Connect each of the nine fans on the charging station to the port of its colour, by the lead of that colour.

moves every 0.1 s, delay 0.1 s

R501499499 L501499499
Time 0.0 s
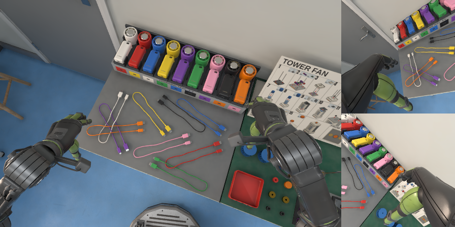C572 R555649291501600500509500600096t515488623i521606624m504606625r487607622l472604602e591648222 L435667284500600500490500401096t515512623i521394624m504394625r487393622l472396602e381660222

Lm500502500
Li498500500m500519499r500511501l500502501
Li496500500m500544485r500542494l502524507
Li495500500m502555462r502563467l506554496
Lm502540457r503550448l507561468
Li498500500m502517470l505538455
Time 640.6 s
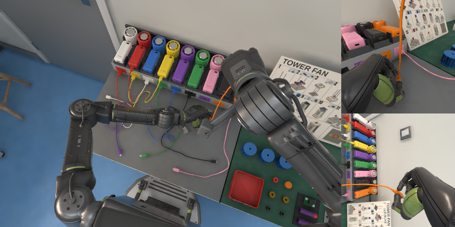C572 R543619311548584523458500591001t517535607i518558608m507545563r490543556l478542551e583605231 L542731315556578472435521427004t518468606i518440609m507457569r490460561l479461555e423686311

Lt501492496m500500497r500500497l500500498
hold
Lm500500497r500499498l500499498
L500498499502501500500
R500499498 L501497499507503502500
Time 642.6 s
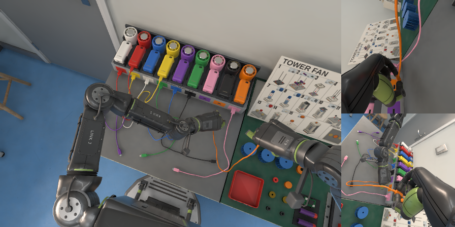C572 R565659279512598517418500557001t517535607i518558608m507545563r490543556l478542551e617644202 L548728320529573562405520522005t518468606i518440608m507455562r490458556l478459551e446663316

R503506494498498501500 L503503505519509506500
R500502497 L502502503514506504500
L500501501508503502500
L499499500502501501500
R499499499500499500500
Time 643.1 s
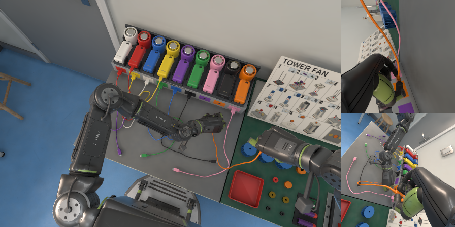C572 R567661277509598515416500554001t517535607i518558608m507545563r490543556l478542551e618646201 L550729323532556576407503537005t518468606i518440608m507455562r490458556l478459551e450662315

hold
hold
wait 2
R498498500
R497498501 L498499500
hold
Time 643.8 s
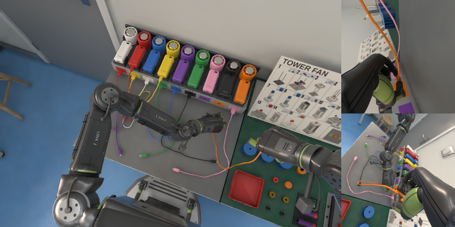C572 R567661277509598515415500553001t517535607i518558608m507545563r490543556l478542551e618645201 L550729323532557576407503537005t518468606i518440608m507455562r490458556l478459551e450662315

hold
hold
L502499509500501503500
L505499519500501506500t499487494i503515491m500500501
R499499499 L507498521500501506500t500484492i504518489r500499500e509493498
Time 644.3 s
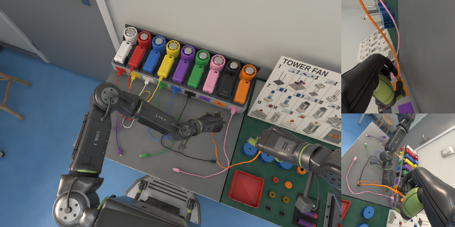C572 R567661277509598515415500553001t517535607i518558608m507545563r490543556l478542551e618645201 L550729325531557576407502537005t518468606i518440608m507455562r490458556l478459551e450661315

L506499517500500504500t500483491i503519488e505500499
L502499510500500502500t502483491e502502500
Le500500500
hold
hold
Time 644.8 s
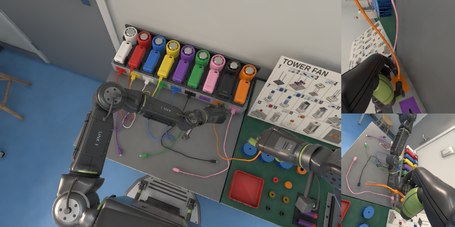C572 R567662277509598515415500553001t517535607i518558608m507545563r490543556l478542551e618646201 L553729332528559576408495538005t517467606i519440609m507455563r490457556l478459551e453659314

hold
hold
hold
L500500500498500496500
L500500501497499493500
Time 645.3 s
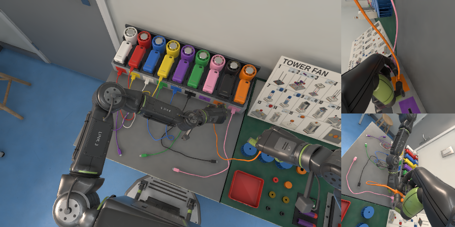C572 R567661277509598515415500553001t517535607i518558608m507545563r490543556l478542551e618645201 L553729332529559575408496538005t517467606i519440609m507455563r490457556l478459551e452660315

L500500502498499495500
L501499501
L500499500
L499499500
L499499500
